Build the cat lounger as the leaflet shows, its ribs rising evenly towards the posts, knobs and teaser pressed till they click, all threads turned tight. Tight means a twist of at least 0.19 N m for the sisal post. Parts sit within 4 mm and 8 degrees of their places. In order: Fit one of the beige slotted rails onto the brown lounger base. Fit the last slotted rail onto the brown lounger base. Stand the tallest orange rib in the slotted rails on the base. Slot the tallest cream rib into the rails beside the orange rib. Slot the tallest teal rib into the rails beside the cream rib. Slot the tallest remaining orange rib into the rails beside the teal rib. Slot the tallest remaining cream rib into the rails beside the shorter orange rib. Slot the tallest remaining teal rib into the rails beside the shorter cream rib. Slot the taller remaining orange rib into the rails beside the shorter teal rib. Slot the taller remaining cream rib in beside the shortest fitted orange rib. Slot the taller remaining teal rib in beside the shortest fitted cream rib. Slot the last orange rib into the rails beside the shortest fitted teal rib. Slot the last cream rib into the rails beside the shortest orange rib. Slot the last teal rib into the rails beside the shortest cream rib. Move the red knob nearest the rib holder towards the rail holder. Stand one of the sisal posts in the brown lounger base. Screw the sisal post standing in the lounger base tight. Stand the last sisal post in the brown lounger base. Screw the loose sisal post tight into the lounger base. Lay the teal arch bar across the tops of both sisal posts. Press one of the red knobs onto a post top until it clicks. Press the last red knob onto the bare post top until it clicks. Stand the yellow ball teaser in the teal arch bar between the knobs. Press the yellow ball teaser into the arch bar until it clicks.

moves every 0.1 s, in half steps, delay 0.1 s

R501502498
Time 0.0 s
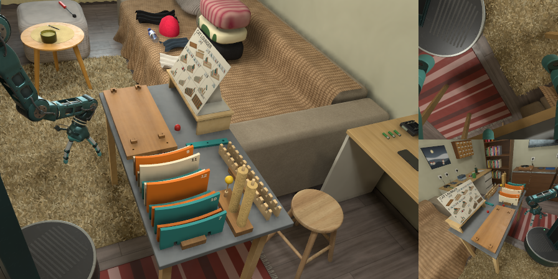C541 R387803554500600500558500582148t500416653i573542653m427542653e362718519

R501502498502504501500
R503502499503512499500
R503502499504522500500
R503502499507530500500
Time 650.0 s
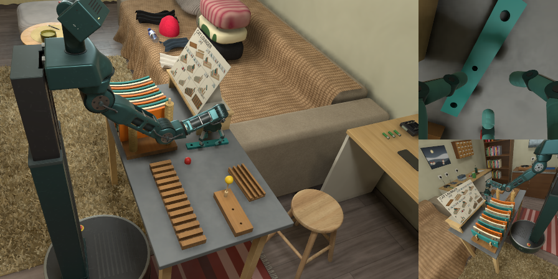C541 R534799585500600499532499405063t500460652i535520652m465520652e483752535

R511494502
R524480507
R537462508499500502500
R541452501
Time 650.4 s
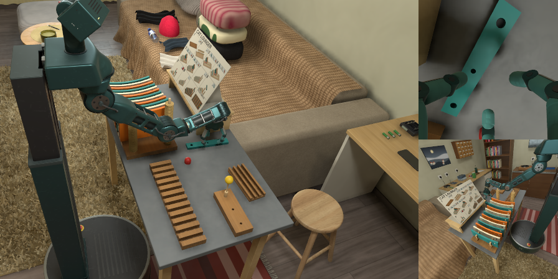C541 R537797587500600499532499405063t500460652i535520652m465520652e485749536

R531456483
R512468468
R489492463
R474516469
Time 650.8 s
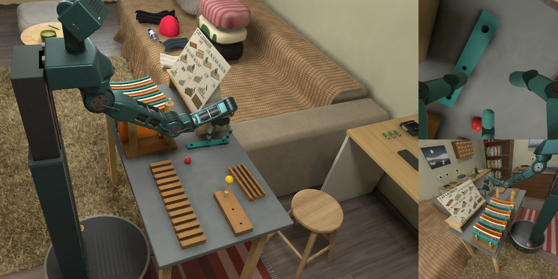C541 R542788583500600499532499405063t500460652i535520652m465520652e490743536

R467544490500500500500
R470558512501500498500
R477556524
R487540522
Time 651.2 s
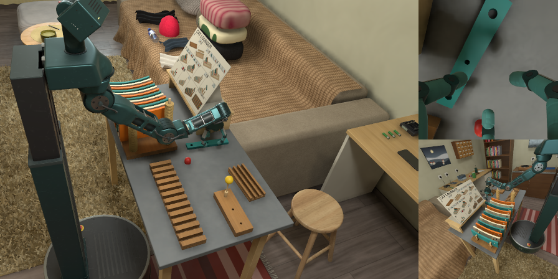C541 R535797583501600499532499405063t500460652i535520652m465520652e484751533

R495522513
R499510502502500501500
hold
hold
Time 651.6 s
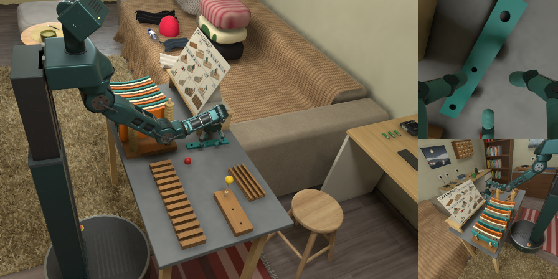C541 R534800585500600499532499405063t500460652i535520652m465520652e483752535

R497514505
R495524513
R492532518
R494532518
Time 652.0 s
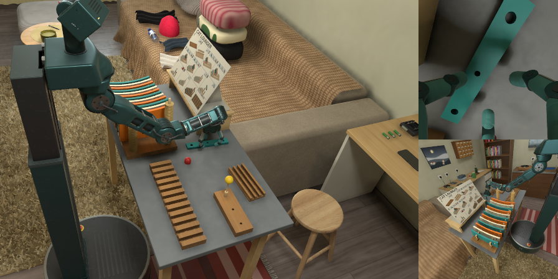C541 R533803587500600500532500405063t500460652i535520652m465520652e482752535

R498532508
R500528500
hold
R499508497
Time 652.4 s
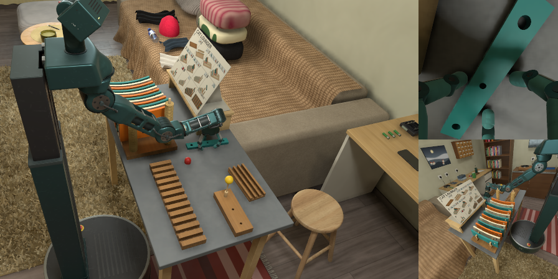C541 R533809589500600499532499405063t500460652i535520652m465520652e482752537

Rt500502500i498499500m502499500
Rt500507500i493496500m507496500
Rt500511500i490494500m510494500
Rt500511500i490494500m510494500
Rt500510500i491495500m510494500
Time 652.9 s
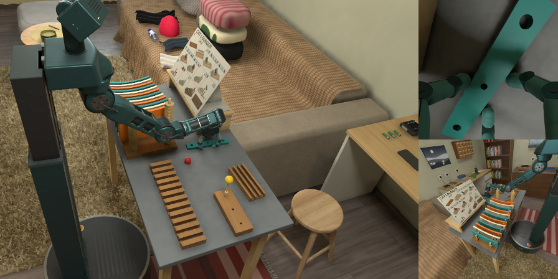C541 R533809589500600499532499405051t500467652i529517652m470517652e482752537

Rt500502499i497498499m503498499
Rt500506497i493496496m507496496
Rt500511495i488493494m511493494
Ri490494495m510494496
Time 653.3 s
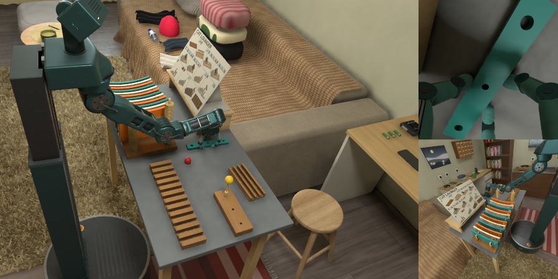C541 R533809589500600500532500405044t500468653i525515652m474515652e482752537

Rt500510497i492495497m507495498
Ri495496498m505496498
Ri495495498m505496498
Rt500511496i495495498m505495498
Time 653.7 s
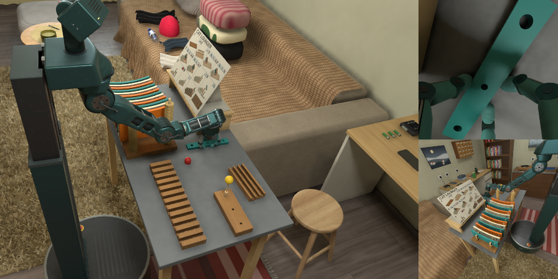C541 R533809589500600500532500405040t500468652i523513651m477513651e482752536

R499502497i495495498m505495498
R499492497i495494498m504495498
R500480496i496494498m504495498
R504470489t500512496i496494498m504494498
R507468481i496493498m504494498
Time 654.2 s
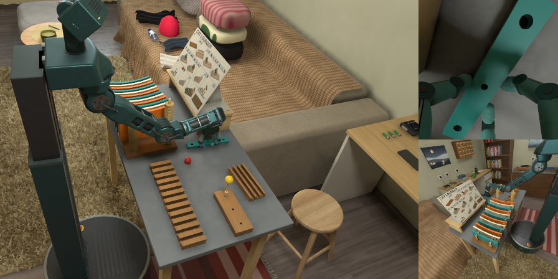C541 R533806589500600500532499405040t500468652i523513651m477513651e481752536

R509470477i496493498m503494498
R509476477499500502500i497493498m503493498
R505486484i497492498m503493498
Ri497492498m503493498
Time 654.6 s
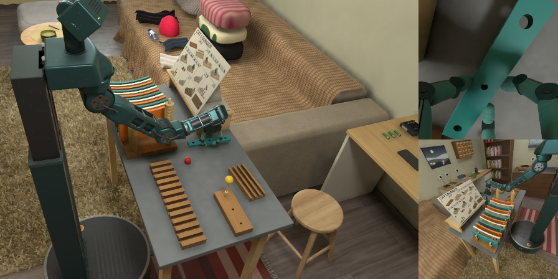C541 R534801585500600499532499405040t500468652i523513651m477513651e483752535

Ri497492498m502493498
R501502498i498492498m502493498
Ri498492498m502493498
R501496498i498492498m502493499
R501488498i498492498m501493499e495480525
R501476498i498492498m501492499e495466525
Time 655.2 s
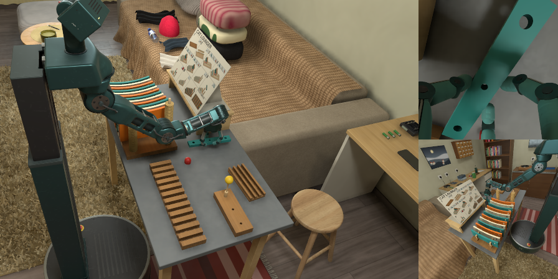C541 R534800585500600499532499405040t500468652i523513651m477514651e483752535

R499466497i499492498m501492498e493456524
R499460497i499492498m501492498e493452524
R500452496i499492498m501492498e495448525
R502448497t500513496i499492498m501492499e496448526
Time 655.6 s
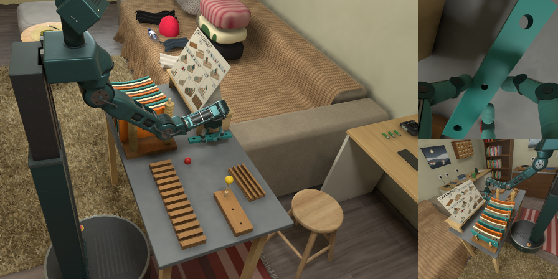C541 R534793585500600499532499405040t500468652i523513651m477514651e483745535

R502452497i499492499m501492499e494450526
R499458497i499492499m501492499e494452526
R499460497t500512496i498492498m501492498e494450526
R501458498i498491498m501492498e494450526
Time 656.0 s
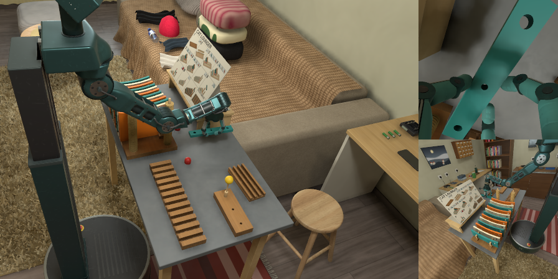C541 R534783585500600499532499405041t500468652i523513651m476514651e483736534

R502460497i498492498m501492499e494450526
R502462497i499492498m501492499e494450526
R500460496i499492498m501492499e494450526
R499460497i499492498m501492498e493450528
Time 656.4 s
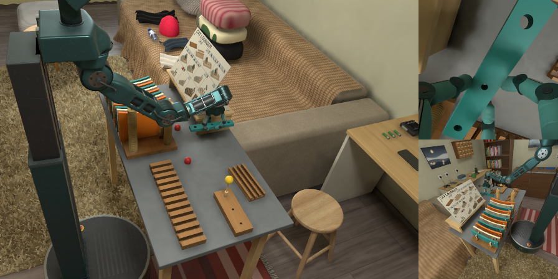C541 R534774585500600499532499405041t500468652i523513651m476514651e483727534

R501458498i499492498m501492498e493450528
R501460498i499492499m501492499e494450529
R502460497i499492499m501492499e493450528
R500460496i499492499m501492499e493450528
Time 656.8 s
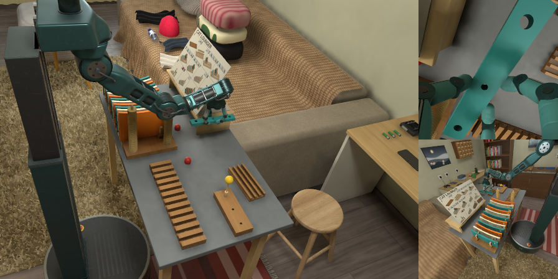C541 R534765585500600499532499405041t500468652i523513651m476514651e483718534

R500460496i498492498m501492498e493450528
R501460498i498492498m501492498e493450528
R501460498i498492498m501492498e494450529
R502462497i499492498m501492498e494450529
